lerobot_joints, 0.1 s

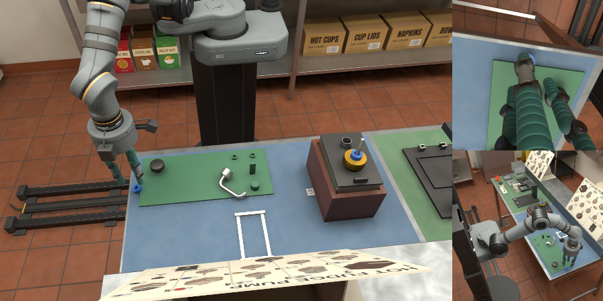R joints 76 -57 48 84 -15 57 2, 508 -291 855, 0 0 -100, -59 -80 0, 42. Torso joints 735. Base. Camera 1081 -63 1571, -66 3 -75, 8 100 -3
{"j1.pos": 76.0, "j2.pos": -57.3, "j3.pos": 47.9, "j4.pos": 83.7, "j5.pos": -15.0, "j6.pos": 56.9, "j7.pos": 2.5, "grip.pos": 33, "t1.pos": 735.1, "forward.pos": 0.0, "left.pos": 0.0, "turn_left.pos": 0.0}

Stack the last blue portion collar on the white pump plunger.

{"j1.pos": 76.3, "j2.pos": -57.2, "j3.pos": 48.1, "j4.pos": 83.8, "j5.pos": -15.2, "j6.pos": 56.2, "j7.pos": 2.6, "grip.pos": 33, "t1.pos": 735.0, "forward.pos": 0.0, "left.pos": 0.1, "turn_left.pos": 0.0}
